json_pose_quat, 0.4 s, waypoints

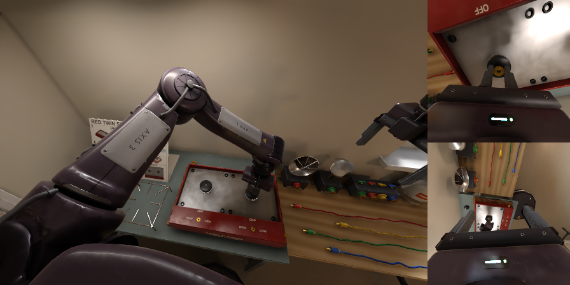R 489 -273 417, 0 0 -100, -90 -44 0, 110. L 475 -20 101, -1 0 -100, 14 99 0, 24. Base. Camera 132 28 694, 66 26 -70, 36 -93 0
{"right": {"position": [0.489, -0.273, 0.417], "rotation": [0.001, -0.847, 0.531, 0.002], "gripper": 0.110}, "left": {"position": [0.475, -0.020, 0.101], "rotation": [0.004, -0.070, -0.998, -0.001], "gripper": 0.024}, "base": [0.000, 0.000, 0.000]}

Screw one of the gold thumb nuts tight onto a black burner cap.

{"right": {"position": [0.489, -0.273, 0.416], "rotation": [0.000, -0.847, 0.531, 0.002]}, "left": {"position": [0.477, -0.020, 0.101], "rotation": [0.000, -0.518, -0.856, 0.001], "gripper": 0.013}}
